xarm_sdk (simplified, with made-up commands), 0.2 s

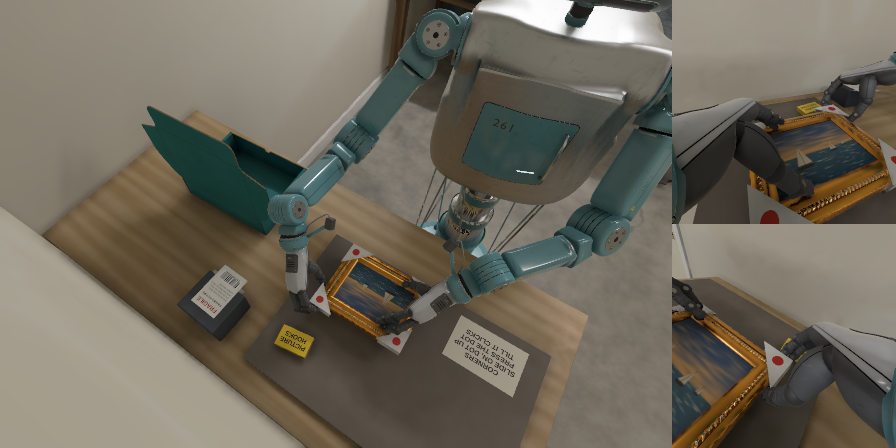R 574 -309 73, -1 45 -89, 100 7 3, 50, tips 15 12 124, 21 79 125, 4 76 125. L 526 -134 93, -7 -67 -74, -98 18 -7, 96, tips 16 9 122, 21 -104 125, 5 -105 125. Base. Camera 850 -132 922, -48 -22 -85, -40 92 -1
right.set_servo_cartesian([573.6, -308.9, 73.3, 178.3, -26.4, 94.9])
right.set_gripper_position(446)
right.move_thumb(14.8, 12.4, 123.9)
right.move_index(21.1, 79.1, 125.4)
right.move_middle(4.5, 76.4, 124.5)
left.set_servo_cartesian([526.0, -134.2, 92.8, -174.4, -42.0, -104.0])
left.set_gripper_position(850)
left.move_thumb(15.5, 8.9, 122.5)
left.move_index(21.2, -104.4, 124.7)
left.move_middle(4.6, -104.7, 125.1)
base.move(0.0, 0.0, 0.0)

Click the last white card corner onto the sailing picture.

right.set_servo_cartesian([573.9, -309.1, 73.3, 178.3, -26.5, 94.9])
right.set_gripper_position(460)
right.move_thumb(14.7, 11.2, 124.0)
right.move_index(21.1, 80.1, 125.4)
right.move_middle(4.5, 77.4, 124.5)
left.set_servo_cartesian([525.6, -133.5, 87.7, -174.6, -41.6, -103.8])
left.move_thumb(11.4, 7.0, 122.5)
left.move_index(21.1, -105.4, 124.4)
left.move_middle(2.8, -103.7, 126.1)
